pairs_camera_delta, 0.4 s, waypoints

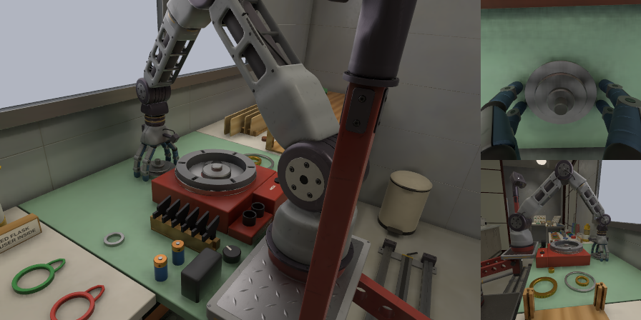R -267 24 1009, -7 90 43, -52 34 -79, 119, tips 19 -67 147, 18 67 147, -18 67 146, -18 -68 147. Base. Camera 486, 6 -90 -43

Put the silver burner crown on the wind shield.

position x=+0 y=+0 z=+0 rotation rx=-0.1 ry=+0.0 rz=+0.0 grip=-24 thumb thumb_x=+0 thumb_y=+13 thumb_z=+0 index index_x=+0 index_y=-11 index_z=+0 middle middle_x=+0 middle_y=-11 middle_z=+0 ring ring_x=+0 ring_y=+14 ring_z=+0
